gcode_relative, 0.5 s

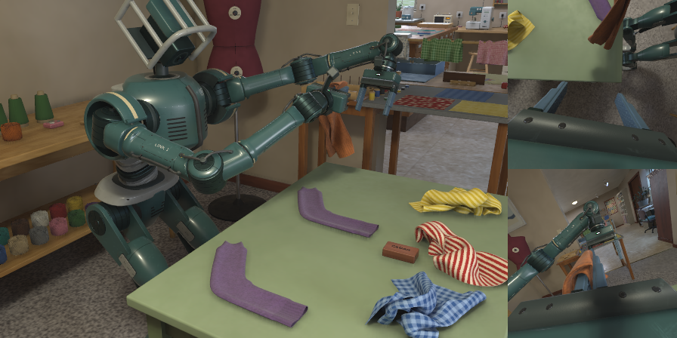R 497 234 1081, 4 100 5, 98 -3 -18, 4. L 526 408 990, -8 -42 -91, -98 18 0, 88. Base. Camera 1035 -1054 1362, -51 78 -35, 84 54 -2

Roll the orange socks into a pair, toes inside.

T1 G91 G1 X-0.7 Y0.4 Z-4.2 A-1.2 B18.2 C2.3 S0.1
